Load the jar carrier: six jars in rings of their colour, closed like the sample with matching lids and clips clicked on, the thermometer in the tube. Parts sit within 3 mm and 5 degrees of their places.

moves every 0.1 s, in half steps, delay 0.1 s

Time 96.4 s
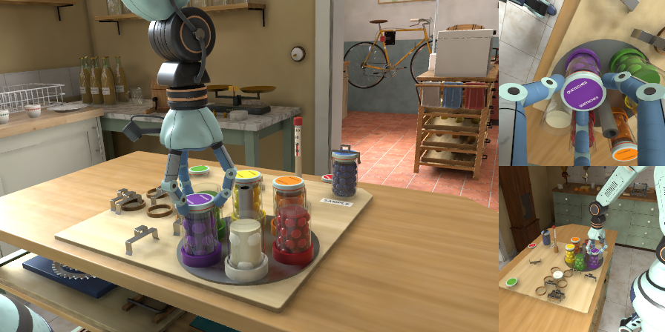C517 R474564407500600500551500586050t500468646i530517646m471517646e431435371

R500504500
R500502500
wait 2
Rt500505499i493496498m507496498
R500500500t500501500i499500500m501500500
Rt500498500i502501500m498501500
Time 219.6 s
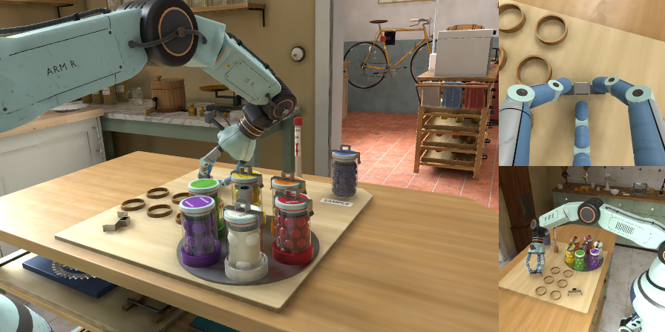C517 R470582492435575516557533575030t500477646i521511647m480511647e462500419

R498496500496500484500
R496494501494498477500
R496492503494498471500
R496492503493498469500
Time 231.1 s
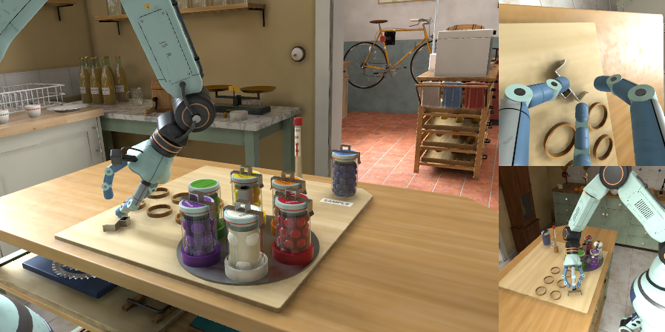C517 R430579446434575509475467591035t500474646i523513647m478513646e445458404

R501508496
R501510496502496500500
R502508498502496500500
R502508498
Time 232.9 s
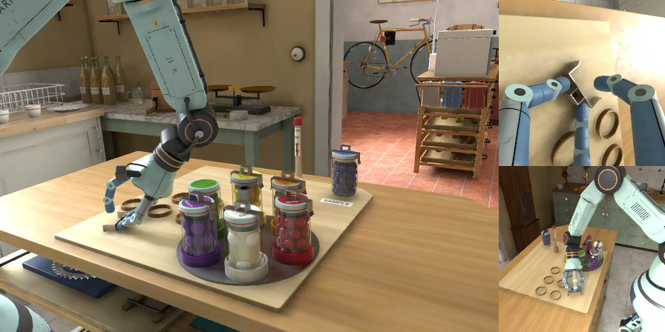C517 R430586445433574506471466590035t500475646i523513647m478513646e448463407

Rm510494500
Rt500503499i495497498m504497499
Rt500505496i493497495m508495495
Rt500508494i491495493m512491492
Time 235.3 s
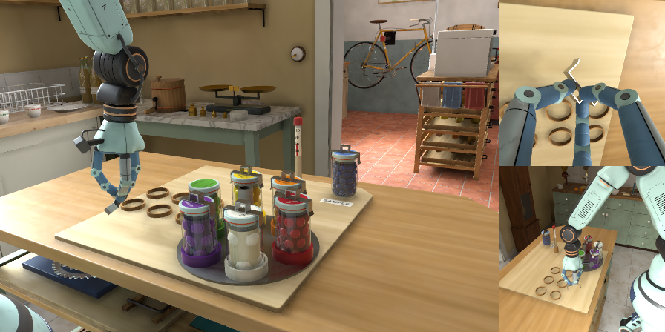C517 R428574446487599500446493584010t500482646i504503641m485509646e423444395

R490500503499500464500
R492502503499502464500
R492504503499504464500
R494504503501504464500
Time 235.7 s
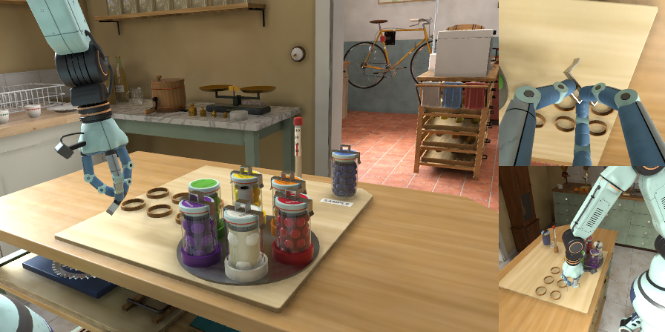C517 R428574447514599499446509584010t500482646i504503641m485509646e415443396

R494504503501504464500
R492506503501506464500
R494508503501508464500
R494508503501508464500
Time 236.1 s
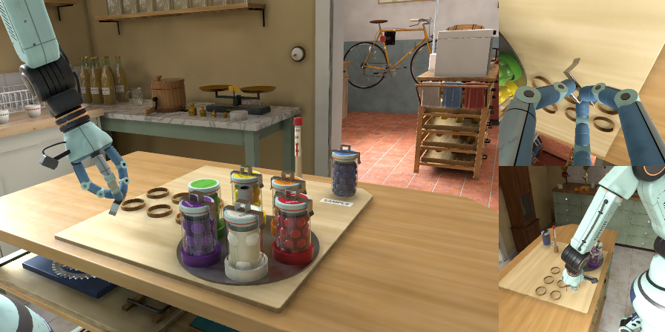C517 R427575448541591498453523585010t500482646i504503641m485509646e407446401

R494510503501508467500
R494510503502508473500
R496512503501506480500
R498514500502504486500
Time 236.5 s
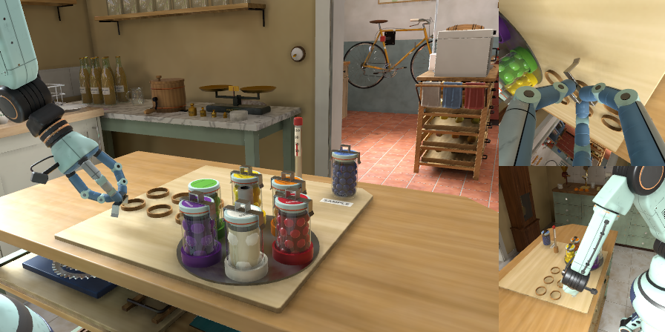C517 R426577448562579496465532588010t500482646i504503641m485509646e399453409

R500510500
hold
hold
hold
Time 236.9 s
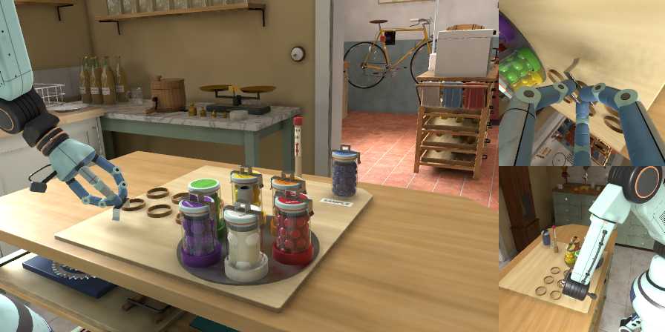C517 R426579449566575496469533589010t500482646i504503641m485509646e397456412

R500506498500500498500
R500510498499500496500
R500510500499500496500
R500510500499500496500
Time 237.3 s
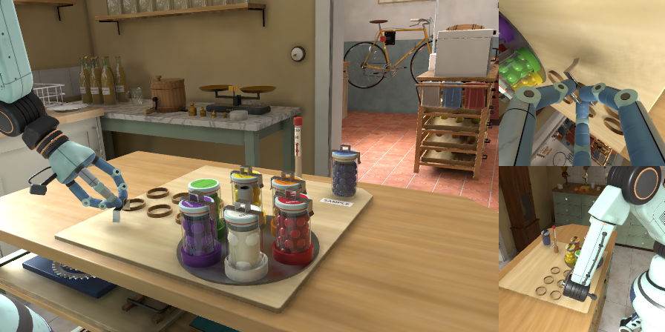C517 R426580448568573495469534589010t500482646i504503641m485509646e396457413

R500512500
R498512500500500498500
R498510500
R500508500
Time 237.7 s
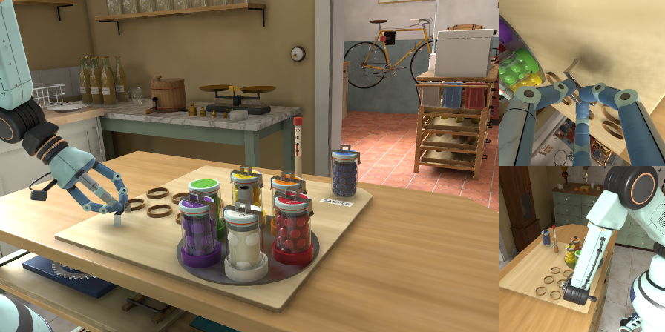C517 R426582448569572495470535589010t500482646i504503641m485509646e395460415

R500508500
R500506500
R500500500
hold
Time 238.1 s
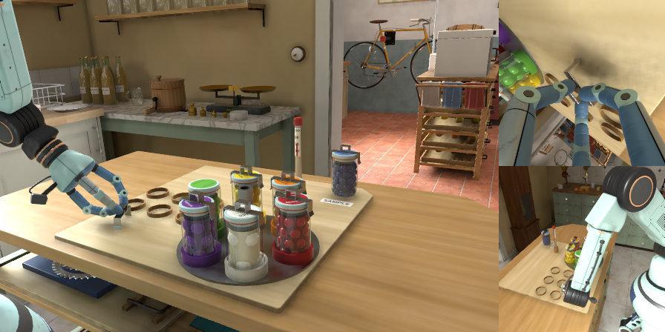C517 R426583448569572495470535589011t500482647i504503641m484508646e395460416

hold
hold
hold
hold
R500498500t501508496m507492495
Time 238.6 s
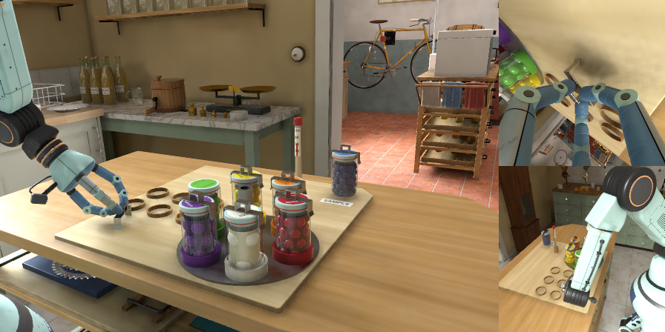C517 R426583448569572495470535589011t500482647i504503641m485508646e395460416

Rt500503498m503496498
R500498500t500499500i501500500m499500500
Rt500497500i503502500m497501500
R500498500t500495500i505503501m496502500
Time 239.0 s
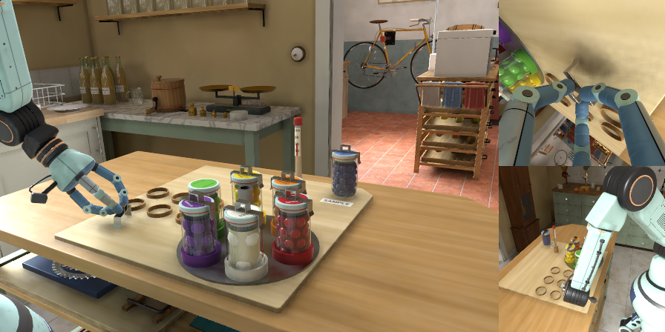C517 R426583448569572495470535589013t500481647i504502640m484510646e395460416

Rt500494500i510506503m495502500
R500498500t500496500i511507504
Rt500499500i511506504m498501500
Ri508504503
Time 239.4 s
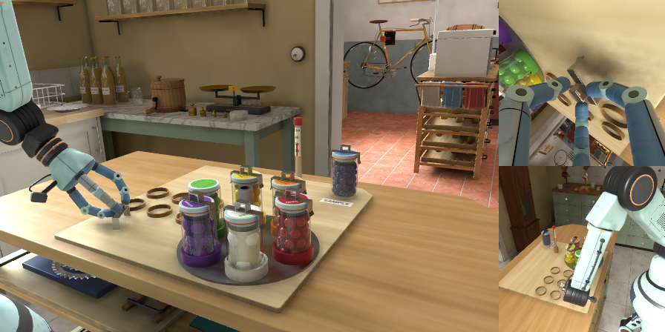C517 R426583448569572495470535589027t500475647i514508643m479512646e395460415

Ri505503502
hold
hold
R500498500501500508500i501500501
R502496500500500516500i501500501
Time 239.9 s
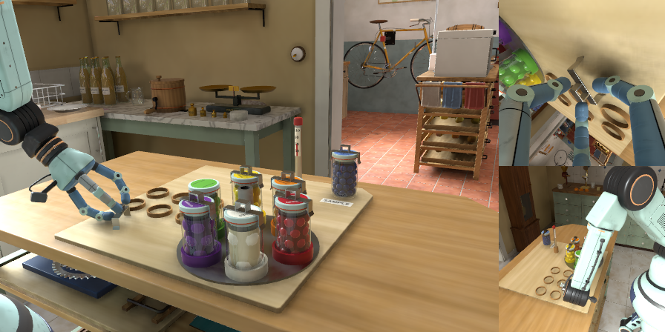C517 R426583448569572495470535589032t500476647i520512646m479512646e395460415

R504494499502500524500
R504492499503500532500
R502490500501500536500
R502492500501500536500
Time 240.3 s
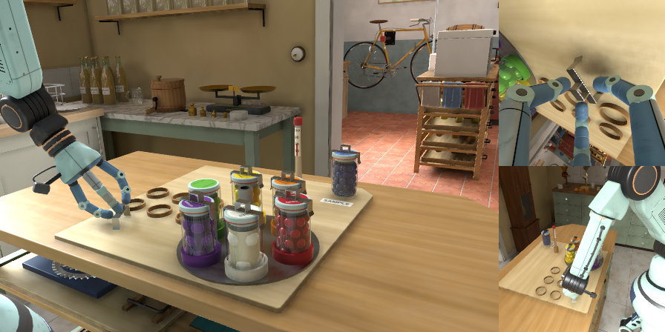C517 R426582448555583496464528589032t500476647i521512647m479512646e401454410

R504494501503500534500
R504494501503500536500
R504496499502500538500
R506498499501500536500
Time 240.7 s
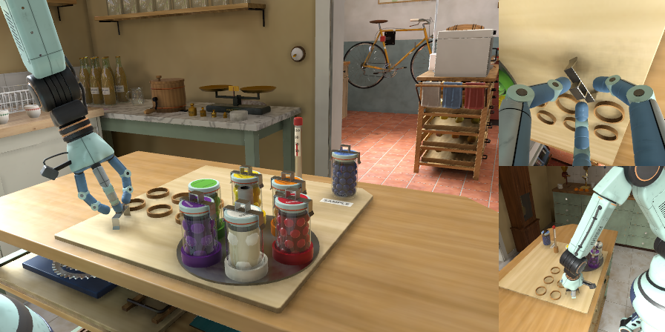C517 R426581448531595498458516590032t500476647i521512647m479512646e410448404

R506500501503500532500
R504500499502500526500
R502500500501500520500
R502500500502500514500
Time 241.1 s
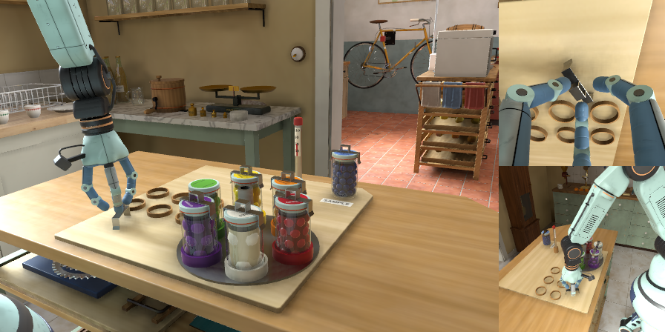C517 R426581448507600499456504590032t500476647i521512647m479512646e417446401

hold
R500500500500500502500
hold
hold
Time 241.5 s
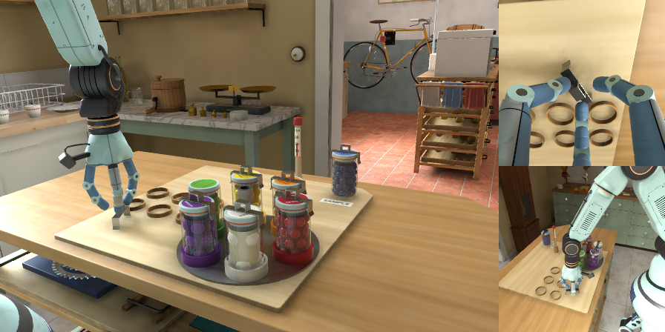C517 R426581448501600500456500590032t500476647i521512647m479512646e419446400

R498504498t500506500i494497500m505498500
R498508498t500503500i498499499m501500500
R500506498498500502500t500505498i493496497m506497498
Rt500505500i495497500m504498500
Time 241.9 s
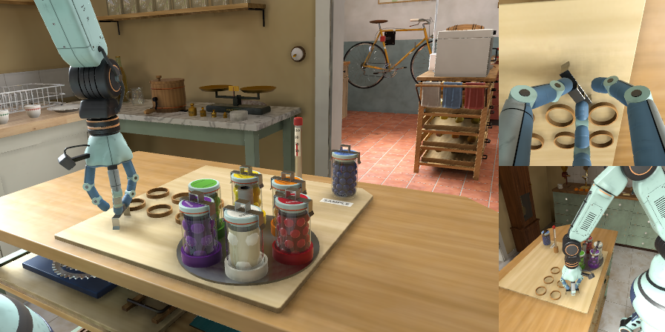C517 R426582448501600500456500590026t500479647i518510647m481511646e419447401

R500500500i497498501
Rt500498501i498499501m498501501
Rt500501500i499500500m500499500
Rt500505497i495497497m505496497
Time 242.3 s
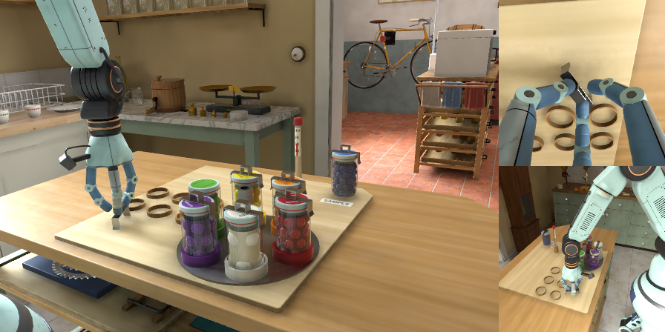C517 R426582448499600499456500590020t500481647i514508647m483511647e419447401

Rt500509496i491495495m511493495
R500500502t500510496i489494494m513492494
hold
Ri496498498m509490495
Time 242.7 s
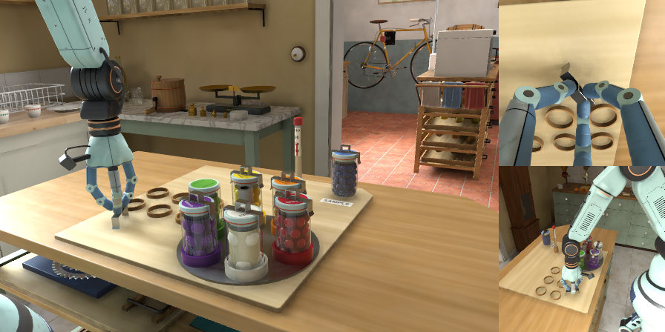C517 R426582448499600499456500590013t500483646i507504643m486511646e419447401

Rt500509496
Rm508489494
R500496500
R500488500
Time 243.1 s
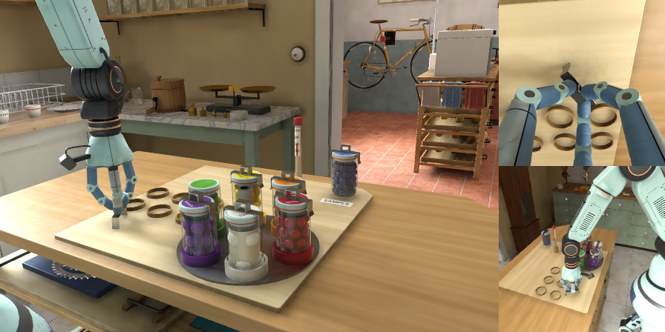C517 R426582448499600499456500590012t500483646i507504642m486511646e419447401

R500474500
R500460500
R508448497500494500500m507488494
R521442489500484500500
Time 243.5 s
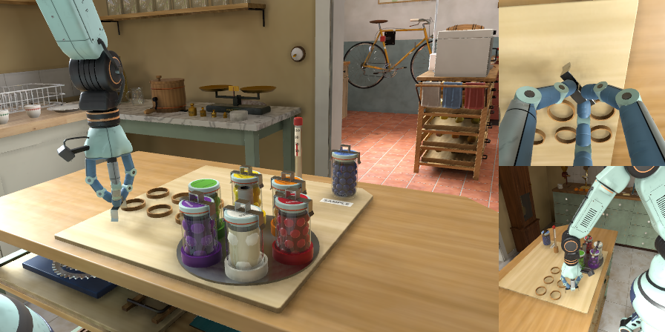C517 R426576448500600499456500590012t500483646i507504642m486511646e418444397

R538444482500474500500
R549452478500468500500
R555458477500464498500
R557464475500460498500
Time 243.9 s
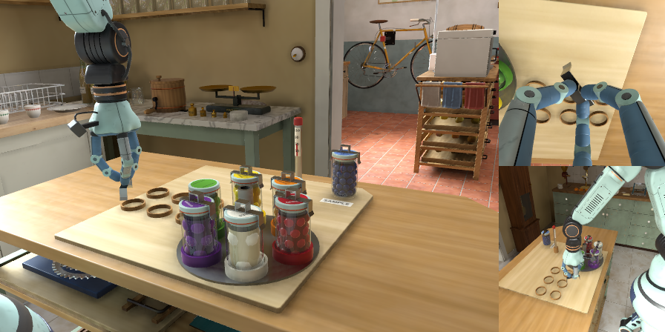C517 R434564445499600500441500581012t500483646i506504642m485510646e420439387

R559468475500460500500
R559470475498462500500
R557470475500462498500
R557472475500460498500
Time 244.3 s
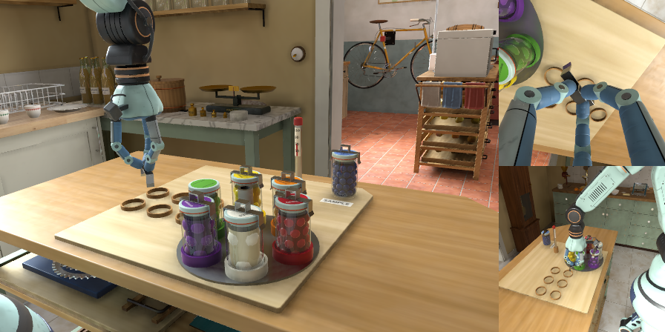C517 R446557439499600500420499560012t500483646i506504642m485510646e422436380

R557474475500460498500m508488494
R557478475500462498500
R557480475498462498500
R555486475498462498500
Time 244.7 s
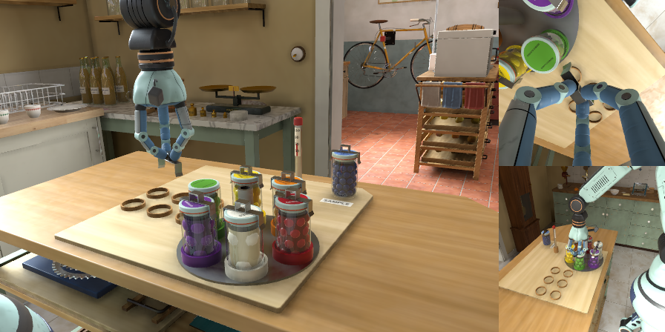C517 R459551434500600500406500533012t500483646i506504642m485510646e424435375

R551494478500466500500
R542504482500472500500
R532514487500478498500
R521524493500486498500
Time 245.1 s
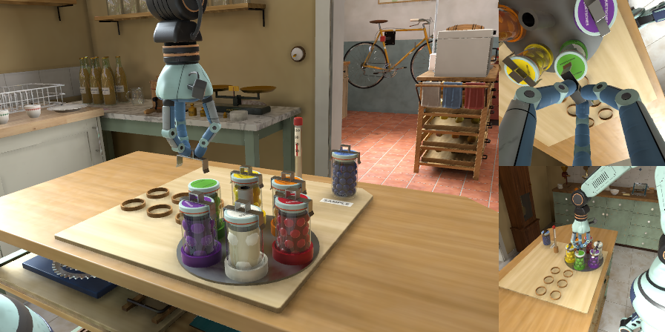C517 R470550429499600500400499508012t500483646i506504642m485510646e427435374

R511522494500492498500i498499499m508488494
R504512497
hold
hold
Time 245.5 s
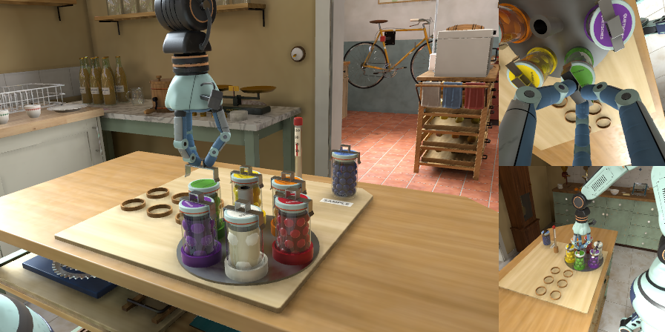C517 R473554428500600500400500501012t500483646i506504642m485510646e430436376

hold
R502500500500502500500
R502502500500506500500
R502506500
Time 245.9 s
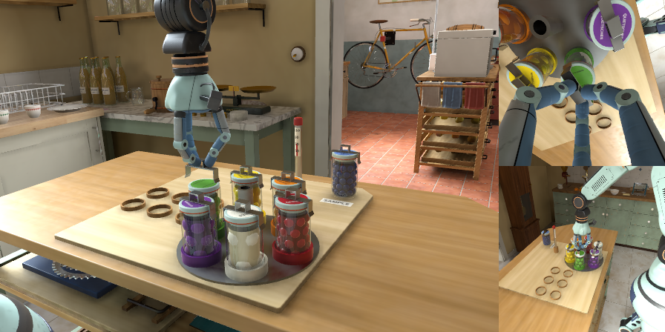C517 R473554428501600500400501502012t500483646i506504642m484510646e430436376

R502510500
R502510500
R500510500
R500510500
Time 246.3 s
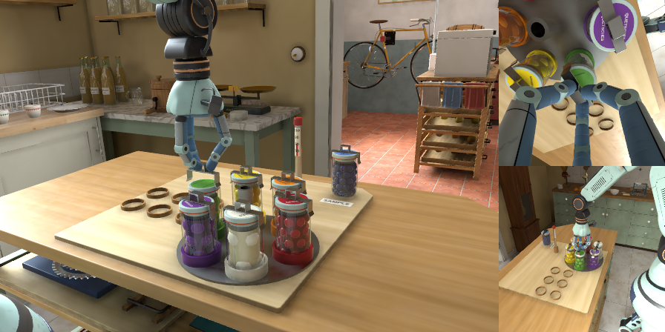C517 R474556427501600500400501504012t500483646i506504642m484510646e431437377

R500510500
R500510500
R500510500
R500510500i499499499
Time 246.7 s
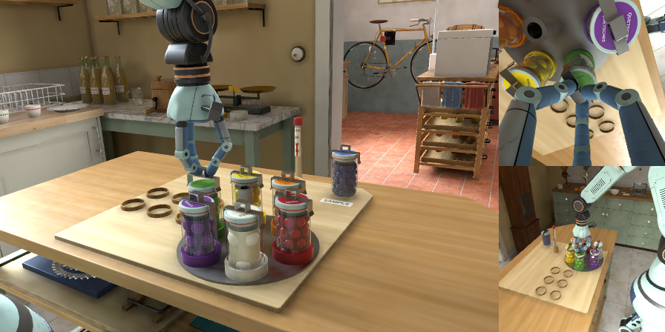C517 R474558428501600500400501504012t500483646i506504642m484510646e432438378

R500510500
R500512500
R500512500
R500508500
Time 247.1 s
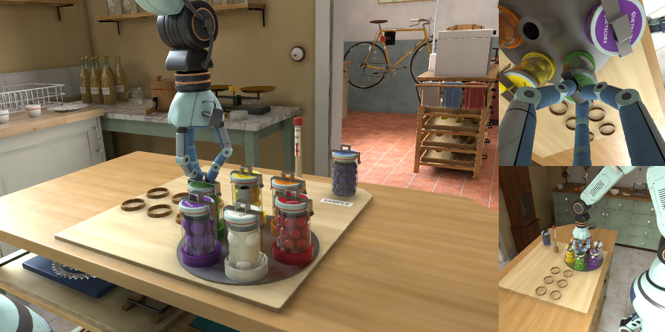C517 R474561428501600500400501504012t500483646i506504642m484510646e432438379

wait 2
R500506500
R500512500
R498516500
R498520500
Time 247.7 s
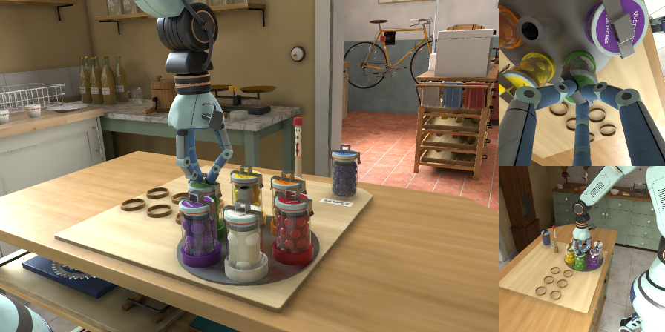C517 R474561428501600500400501504012t500484646i506504642m484510645e433439380

R500524500i497498498m511493495
R500526498
R498526498
hold
